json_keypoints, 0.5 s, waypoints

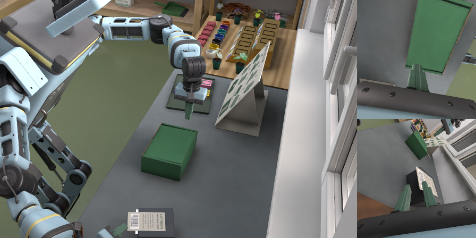R 531 -476 79, 24 93 -27, 43 14 89, 27. L 594 62 174, 0 0 -100, -100 3 0, 0. Base. Camera 862 -1343 1108, -18 81 -55, 96 26 8
{"right": {"points": [501.5, -587.6, 111.3, 520.4, -479.1, 58.0, 540.7, -472.3, 99.9]}, "left": {"points": [593.7, 62.0, 293.8, 583.6, 61.9, 173.8, 603.6, 61.4, 173.8]}, "base": [0.0, 0.0, 0.000]}

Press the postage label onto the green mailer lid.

{"right": {"points": [515.0, -545.1, 110.7, 533.9, -436.6, 57.6, 554.2, -429.8, 99.4]}, "left": {"points": [593.3, 62.5, 293.4, 583.1, 62.4, 173.4, 603.6, 61.8, 173.4]}}
